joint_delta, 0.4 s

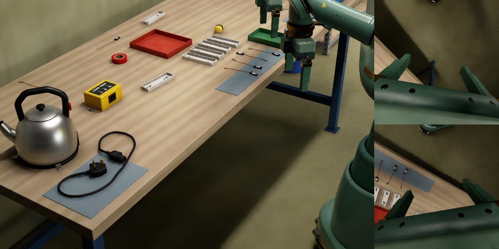R joints 107 30 -92 99 137 -113 106, 461 -115 264, 0 0 -100, 0 100 0, 110. L joints 102 47 -83 91 141 -128 91, 503 275 289, 0 0 -100, 0 100 0, 110. Torso joints 379. Base. Camera 1000 1553 1006, -13 -83 -54, -98 17 -2

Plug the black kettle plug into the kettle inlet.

R500499500498500500500500 L499500500498500500498500 B521523469
